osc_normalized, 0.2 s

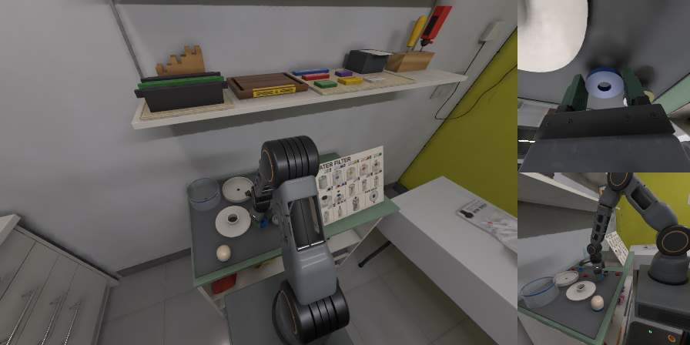R 428 -19 41, -1 0 -100, 48 -88 0, 57. Base. Camera 18 139 745, 69 -25 -68, -33 -94 0

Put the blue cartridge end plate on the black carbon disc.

[0.095, -0.136, 0.217, 0.000, -0.002, -0.076, 0.02, 0.000, 0.000, 0.000]
